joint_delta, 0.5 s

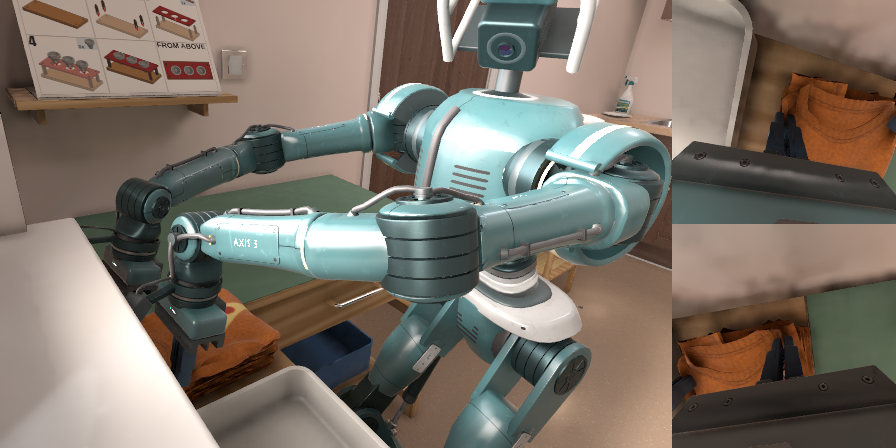R joints 78 20 -84 62 73 -69 25, 636 -106 69, 28 13 -95, 32 -95 -3, 4. L joints 91 11 -107 73 84 -72 82, 558 39 69, 20 5 -98, 31 -95 1, 3. Torso joints 356. Base. Camera 585 549 516, -40 -83 -39, -91 41 7

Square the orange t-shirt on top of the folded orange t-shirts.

R504505507505505497497502 L508496505501491504503497 B500500500
